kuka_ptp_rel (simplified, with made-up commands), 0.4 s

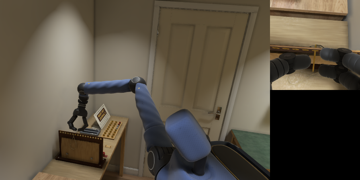R joints 9 113 -33 76 -66 57 101, 485 -903 246, 22 46 -86, 91 -42 1, 13, tips 0 -18 159, 15 17 160, -15 17 160. Torso joints 645. Base. Camera 442 474 1073, -26 -91 -33, -97 25 7

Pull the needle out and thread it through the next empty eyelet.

PTP_REL {A1 -3.89, A2 -4.41, A3 -0.42, A4 -6.86, A5 0.41, A6 11.43, A7 -5.49}
GRIP(12.6)
